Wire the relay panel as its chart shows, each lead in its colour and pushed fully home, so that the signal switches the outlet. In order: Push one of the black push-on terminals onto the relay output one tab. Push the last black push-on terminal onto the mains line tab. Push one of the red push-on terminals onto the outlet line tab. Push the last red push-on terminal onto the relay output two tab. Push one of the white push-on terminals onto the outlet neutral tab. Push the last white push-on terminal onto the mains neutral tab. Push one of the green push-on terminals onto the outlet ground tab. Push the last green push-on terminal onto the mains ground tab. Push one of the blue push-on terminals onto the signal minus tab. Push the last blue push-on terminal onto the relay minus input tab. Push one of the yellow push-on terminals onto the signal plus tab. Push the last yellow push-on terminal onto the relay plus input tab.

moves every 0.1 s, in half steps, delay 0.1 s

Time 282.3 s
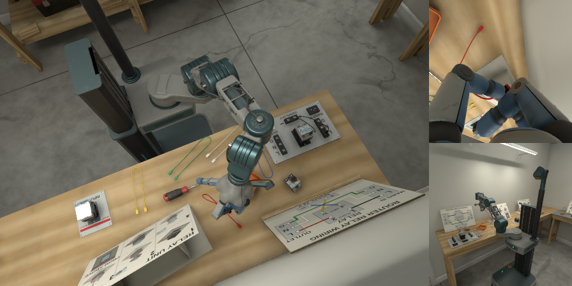C568 R493724286481588457440455434000t500496638i477500598m500514634r369500631e489678377

R505450522492452503500
R503456520494448502500
R503456520492446503500
R505456522490444503500
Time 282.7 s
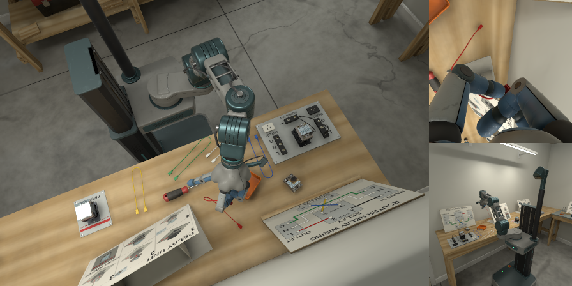C568 R494715289494585448464450421000t500496638i477500598m500513634r369500631e483674388

R505456522488446504500
R505458522484446505500
R506458521482446507500
R506458521481448508500
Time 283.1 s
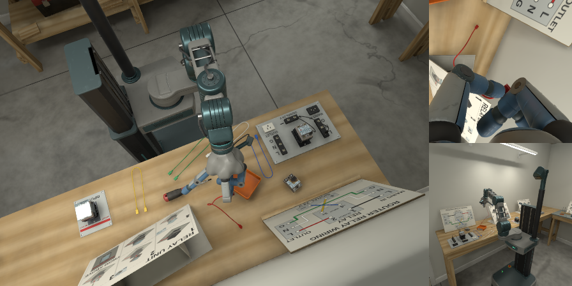C568 R496706294512580441499441419000t500496638i477500598m500513634r369500631e475669400

R506458521479450509500
R506460521476452509500
R506460521473452508500
R505458519470454511500
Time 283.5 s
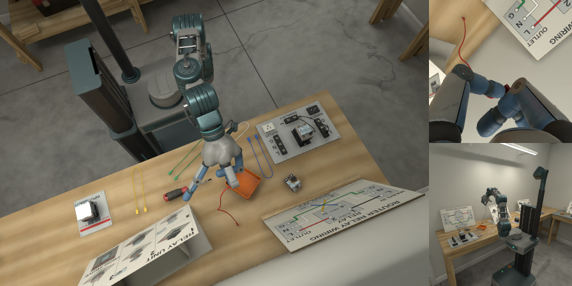C568 R498697298528571436530430435000t500496638i477500598m500513633r369500631e469666408

R505460519469456512500
R512464521468458515500
R519468523469460519500
R534478529474462526500
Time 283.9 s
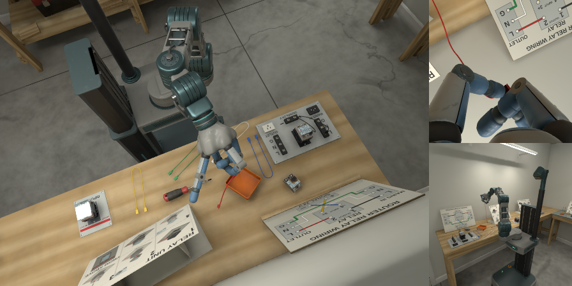C568 R500688302543560432554423466000t500496638i477500598m500513633r369500631e465664413

R547488534478464530500
R558496538482466535500
R562500540483468536500
R565500540483468539500
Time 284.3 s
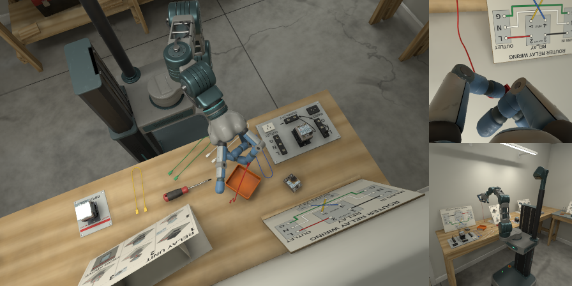C568 R510686310547560435576435495000t500496638i477500598m500513633r369500631e466664418

R565500540483466539500
R565500540484466538500
R564502541484466538500
R564504541486466537500
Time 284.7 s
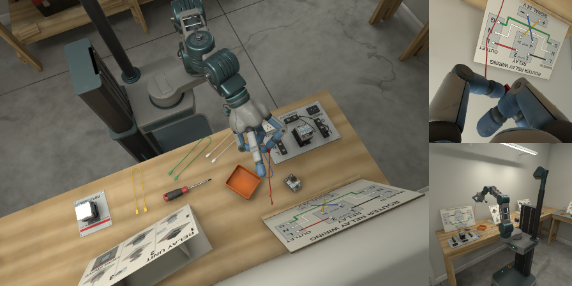C568 R524686318545565438589459522000t500496638i477500598m500513633r369500631e468664421

R557506536488468533500
R535504521492480519500
R512502508496494508500
R498500501498500501500
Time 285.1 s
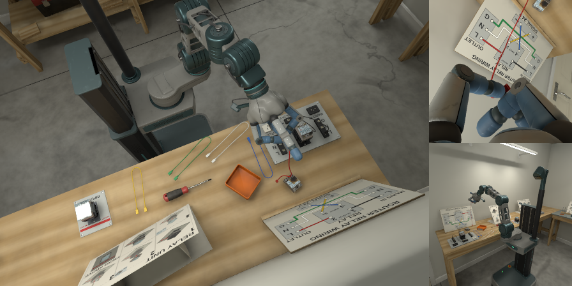C568 R533688324543569442589479541000t500496638i477500598m500513633r369500631e471664422

R500500500
hold
hold
hold
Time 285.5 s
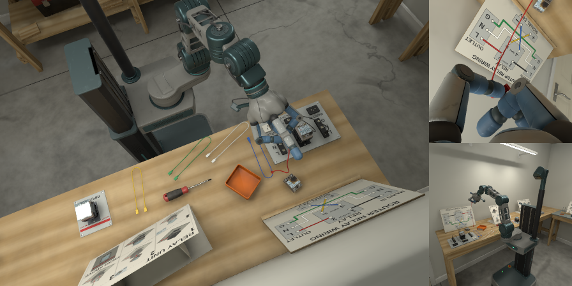C568 R533688325543569441589479541000t500495638i477500598m500513633r369500631e472664423

hold
hold
hold
hold
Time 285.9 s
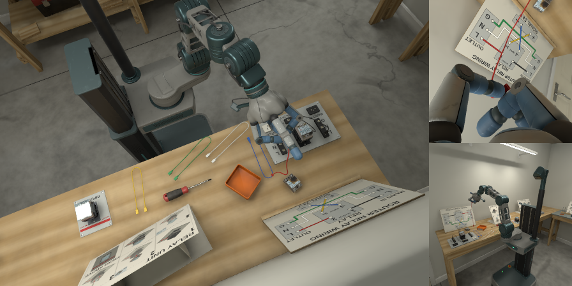C568 R533688325543569441589479541000t500495638i477500598m500512633r369500631e472664423

hold
hold
hold
hold
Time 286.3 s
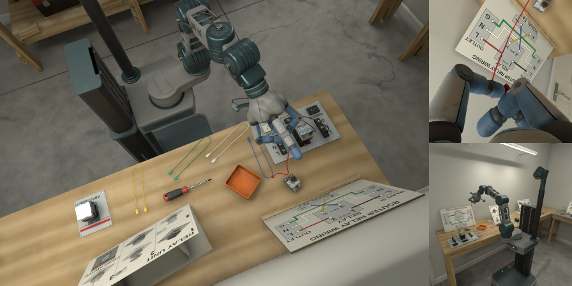C568 R533688325543569441589479541000t500495638i477500598m500512633r369500631e472664423

hold
hold
hold
hold
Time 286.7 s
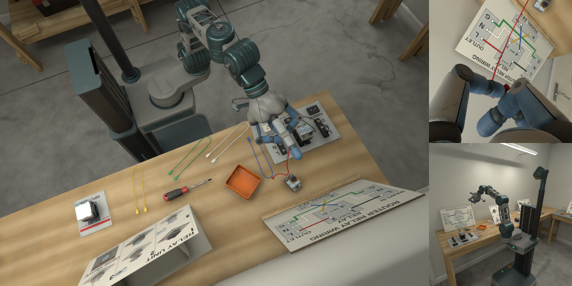C568 R533688325543569441589479541000t500495638i477500598m500512633r369500631e472664423

hold
hold
hold
hold
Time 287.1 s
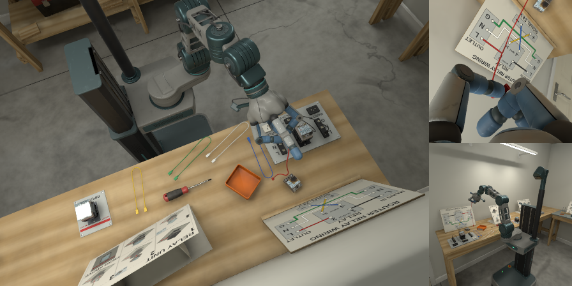C568 R533688325543569441589479541000t500495638i477500598m500512633r369500631e472664423

hold
hold
hold
hold
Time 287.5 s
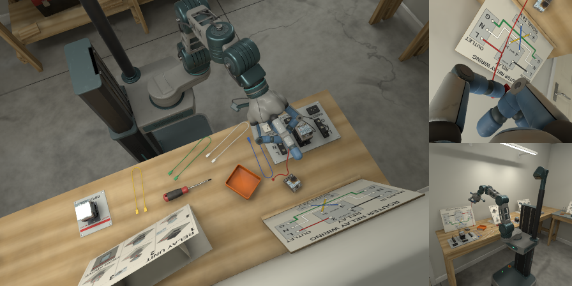C568 R533688325543569441589479541000t500495638i477500598m500512633r369500631e472664423

hold
hold
hold
hold
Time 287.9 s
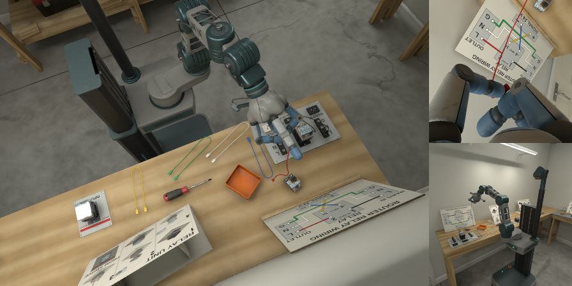C568 R533688325543569441589479541000t500495638i477500598m500512633r369500631e472664423

hold
hold
hold
hold
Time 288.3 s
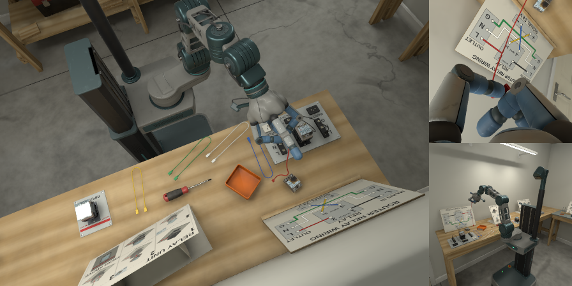C568 R533688325543569441589479541000t500495638i477500598m500512633r369500631e472664423

hold
hold
hold
hold
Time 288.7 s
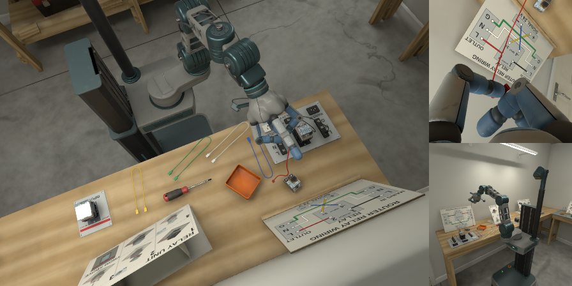C568 R533688325543569441589479541000t500495638i477500598m500512633r369500631e472664423

hold
hold
hold
hold
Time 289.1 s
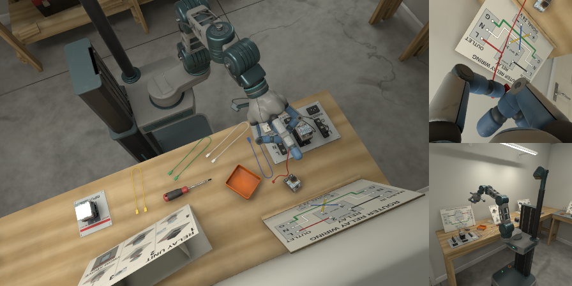C568 R533688325543569441589479541000t500495638i477500598m500512633r369500631e472664423

hold
hold
hold
hold
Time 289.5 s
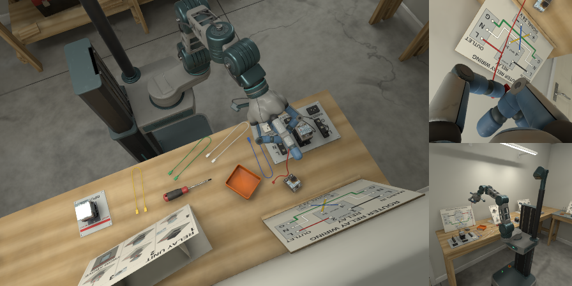C568 R533688325543569441589479541000t500495638i477500598m500512633r369500631e472664423

hold
R499506496500500503500
R500512490
R499524483499498506500
R497534477497496510500
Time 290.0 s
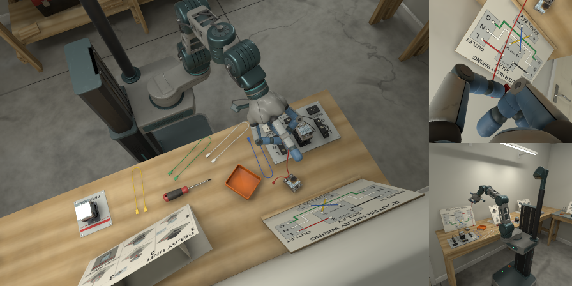C568 R533689324542569441589480541000t500495638i477500598m500512633r369500631e472664422

R498544478499496511500
R499550486500496510500
R499556493502496512500e505514493
R498560501503498510500
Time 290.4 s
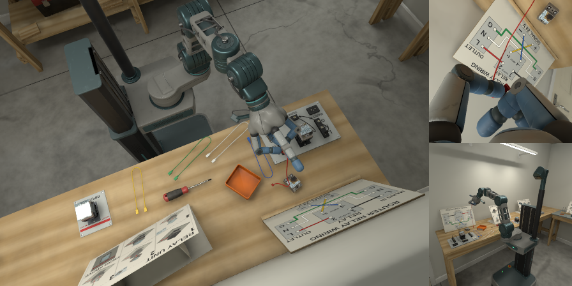C568 R533698319539572442589487544000t500495638i477500598m500512633r369500631e473666419

R498564514503498510500
R498566527503498510500
R498570545504498512500
R496572557503500510500
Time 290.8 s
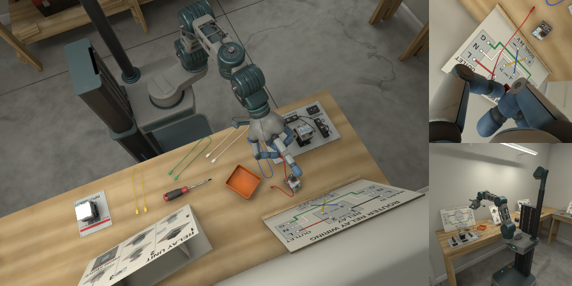C568 R532711322535576445589493546000t500495638i477500598m500512633r369500631e474667420

R495574565503500510500
R495574568503500510500
R495574568503500510500
R495576568502502509500
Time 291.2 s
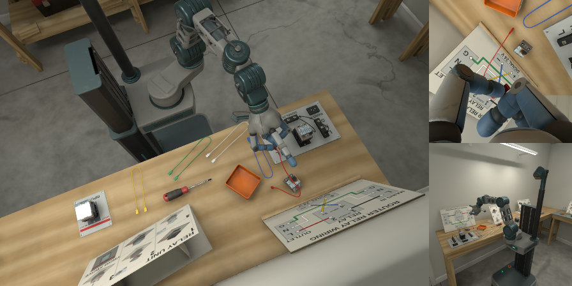C568 R531727335530579447589498546000t500495638i477500598m500512633r369500631e471667428

R493574572502504506500
R489572576501506504500
R483572578501508502500
R481572579500508500500
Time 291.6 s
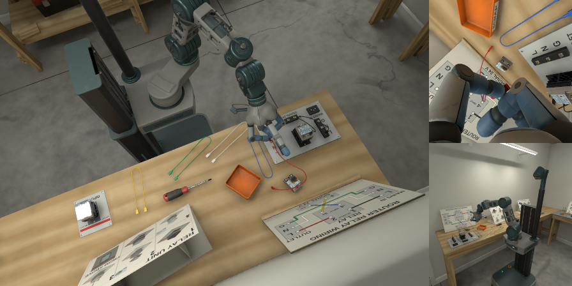C568 R530742350525581447590501544000t500495638i477500598m500512633r369500631e468667435

R479570580499508498500
R479570580498508497500
R480568577499508498500
R479564573500506500500e496512521
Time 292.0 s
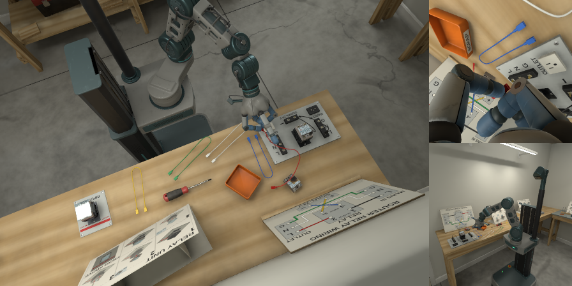C568 R525758367523580445592500539000t500495638i477500598m500512633r369500631e465667442

R478556569500504500500e492512522
R473552565
R473552562
R475552561
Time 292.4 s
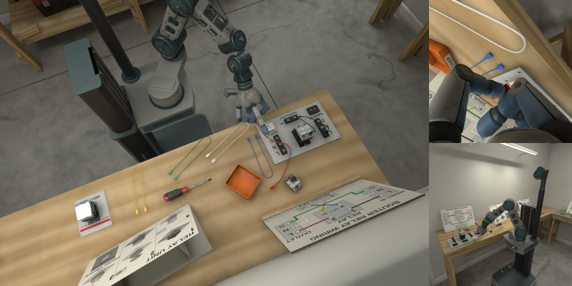C568 R520770381522580444593500536000t500495638i477500598m500512633r369500631e464669446

R475550558
R475548553
R482544542
R486538531
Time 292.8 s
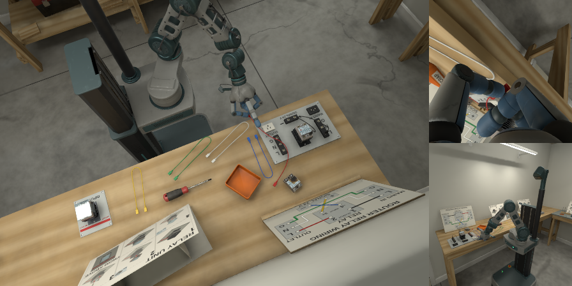C568 R515781393522580444593500536000t500495638i477500598m500512633r369500631e465671450

R491530520
R497520512
hold
R500502500
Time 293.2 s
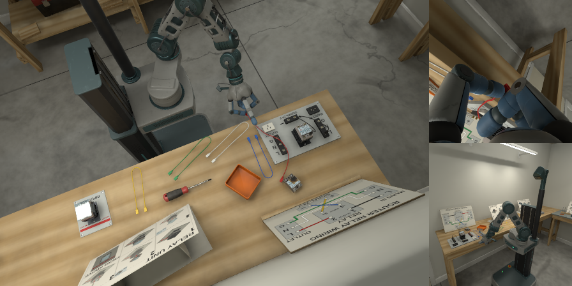C568 R513787398521580444593500536000t500495638i477500598m500512633r369500631e468674452

hold
hold
hold
hold
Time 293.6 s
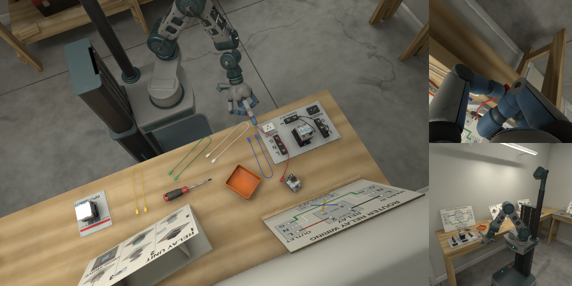C568 R513787398521580444593500536000t500495638i477500598m500512633r369500631e469674452

hold
Rt500495501m500504504
Rt500490506m500507505
Rt500488509
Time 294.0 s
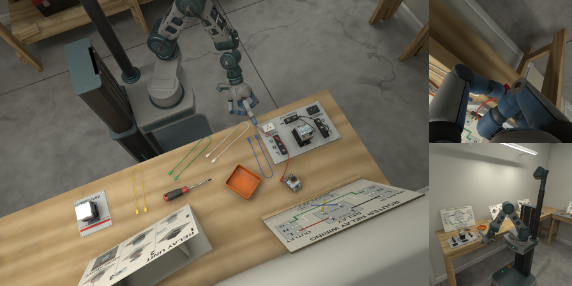C568 R513787398521580444593500536000t500495638i477500598m500512633r369500631e469674451

Rt500493506m500500502
Rt500497505m500497501
Rt500498504
Rt500498504m500497501
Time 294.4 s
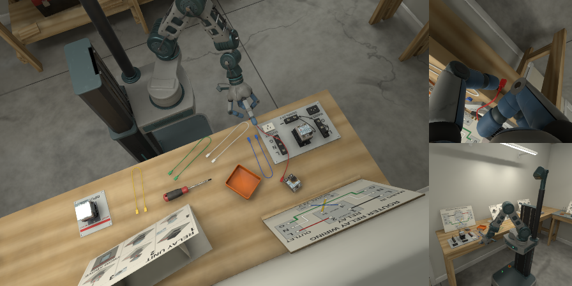C568 R513787398521580444593500536013t500484646i477500598m500516637r369500631e469674451

Rt500497504m500496501
Rt500496504
Rt500496504m500496501
Rt500496504m500497501
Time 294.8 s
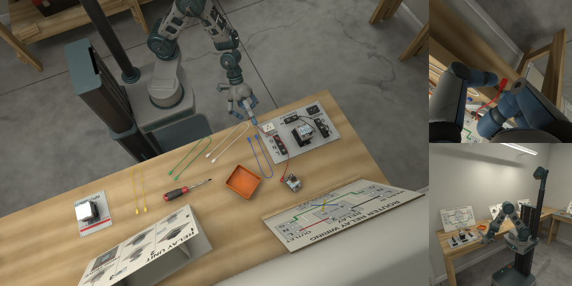C568 R513787398521580444593500536013t500481652i477500598m500512639r369500631e469674451

Rt500495504m500498501
Rt500496503m500500502
Rm500502504r502500502
R503500500500502503500
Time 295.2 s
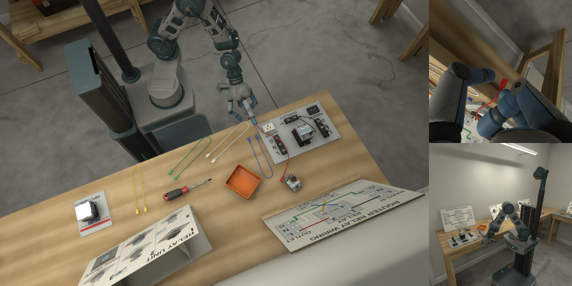C568 R513787398521580444593500536016t500475657i477500598m500510640r369500631e469674451

R506500501498506504500m500503504r502500502
R510502500499510506500m500503504r503500503
R512504496501512507500m500503504
R514506492499510506500m500503504
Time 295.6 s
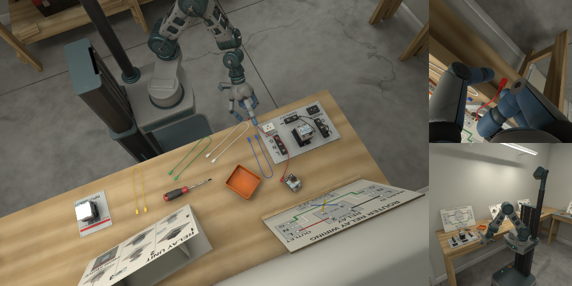C568 R514788398517580443595503532020t500474657i477500598m500513645r372500634e471675452

R513508487498506504500m500503504
R508508491500504503500m500503504
R507506492m500504504
Rm500504504
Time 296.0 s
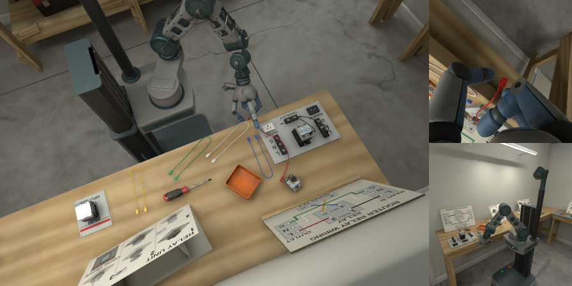C568 R516789396511581442596506527024t500474657i477500598m500517649r373500635e476677451

Rm500504504
Rm500504503
Rm500505503
Rm500505503
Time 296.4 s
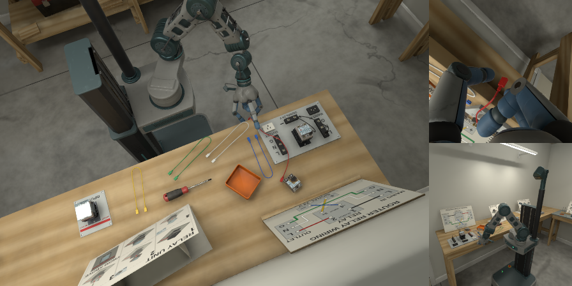C568 R517789396511581442596506526029t500474657i477500598m500522654r373500635e477678451

Rt500509502m500494501
Rm500493500
Rt500510501m500492499
Rt500512498m500491498
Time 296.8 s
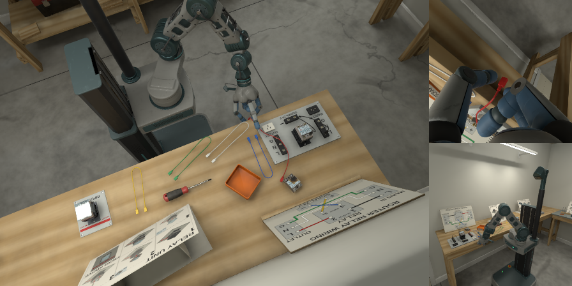C568 R516789396511581442596506526019t500481659i477500598m500519656r373500635e477678451

Rm500490497
Rm500490497
Rt500505497m500490496
Rt500507496m500490496
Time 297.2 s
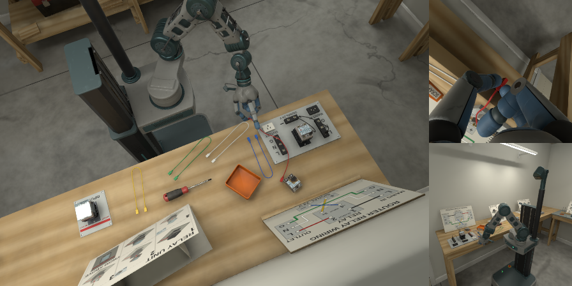C568 R516789396511581442596506526003t500489658i477500598m500511654r373500635e477678451

Rt500510494m500490495
Rt500512493
Rt500514492
Rt500515491
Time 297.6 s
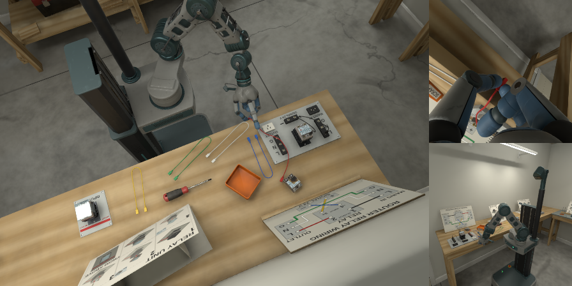C568 R516789396511581442596506526001t500490657i477500598m500510654r373500635e477678451

hold
hold
hold
R498494501
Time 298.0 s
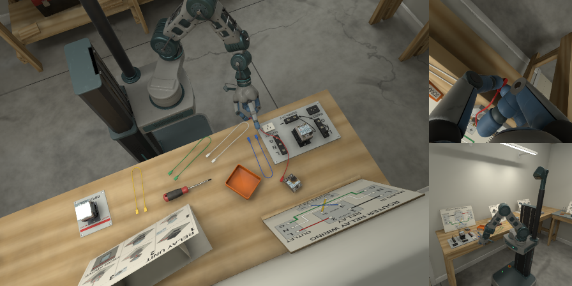C568 R516789396511581442596506526001t500492656i477500598m500512655r373500635e477678451

R497486505
R495470509
R496456511
R498446504501496502500
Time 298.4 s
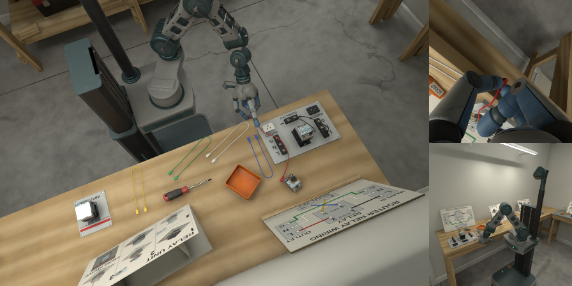C568 R516785397511581442596506526001t500493656i477500598m500512655r373500635e474676452

R501440494505488503500
R503436478509476505500
R503438465515466509500
R503442452516456510500
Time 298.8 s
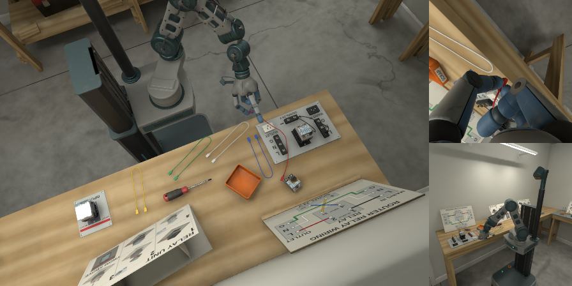C568 R516772395516584447592507539001t500493656i477500598m500512655r374500635e463669452

R508444445516450508500
R512450442515446503500
R520456438513444500500e493498465
R527466435512444498500
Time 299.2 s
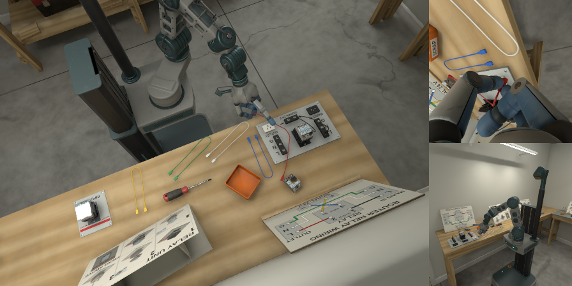C568 R518762385528589465572505570001t500493656i477500598m500513656r374500636e455664448

R530476432509444495500
R535482429508444491500
R536484430507444489500
R538488432504446486500
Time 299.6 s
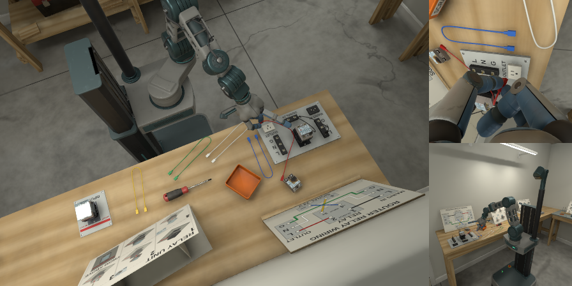C568 R526756371541590485538499593001t500493656i477500598m500513656r374500636e460666435

R543498438503446485500
R550512445501446482500e541538388
R555522451500448477500e540544384
R559528456500450474500
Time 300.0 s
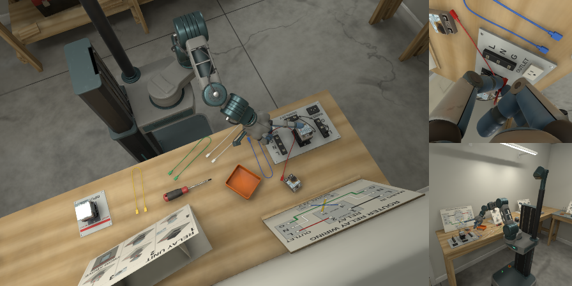C568 R535756359552585504499496600001t500493656i477500598m500513656r374500636e469672414

R557532460497452474500
R549536466496460475500
R538538474498470478500
R524538486499484486500e511552450
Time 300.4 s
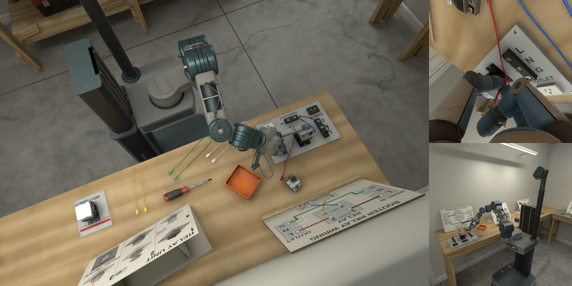C568 R546762352562576520467502594001t500493656i477500598m500513656r374500636e476683392

R511538494499494493500e504538476
R504530502e503522490
R502520499e502506496
R500512500e502504496
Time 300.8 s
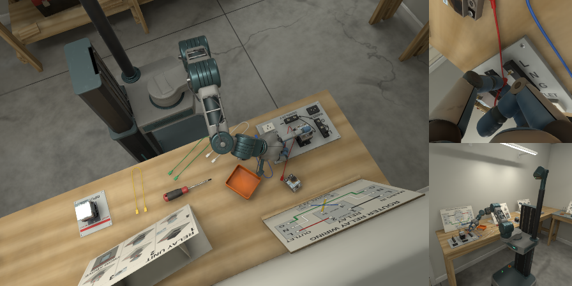C568 R548769350564573524462504592001t500493656i477500598m500513656r374500636e477691385

hold
hold
hold
hold
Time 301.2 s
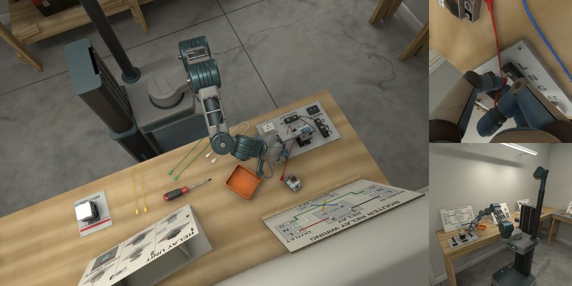C568 R548770350564573524462504592001t500493656i477500598m500513656r374500636e477692384

R503500500508496504500
R504502499515492506500
R503506495519492508500
R502504496516492508500
